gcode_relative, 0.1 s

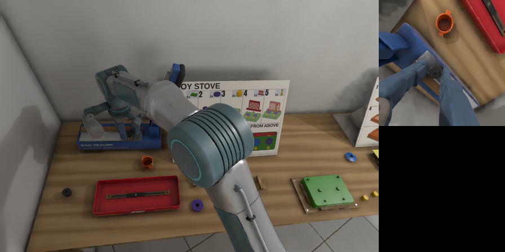R 690 -10 84, 0 1 -100, 5 100 1, 31. Base. Camera 219 172 752, 43 -46 -78, -65 -76 9

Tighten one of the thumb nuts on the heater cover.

G91 G1 X-3.3 Y-0.1 Z-0.5 A-0.1 B-0.5 C12.3 S31.2
